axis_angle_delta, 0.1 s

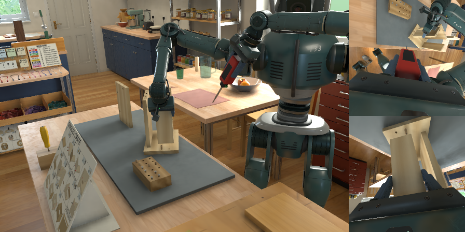R 137 -540 213, -63 -22 -74, 34 -94 -2, 75. L 218 -218 449, -15 -50 -85, -63 -62 47, 42. Base. Camera 1370 19 737, -86 -35 -37, -36 93 -5

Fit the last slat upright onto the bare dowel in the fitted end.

right position: 0.2 0.0 -0.1; rotation: -0.77 0.57 -0.31 0.1; gripper: 6.5
left position: 0.0 0.0 0.1; gripper: 3.2
base: 0.0 0.0 0.0
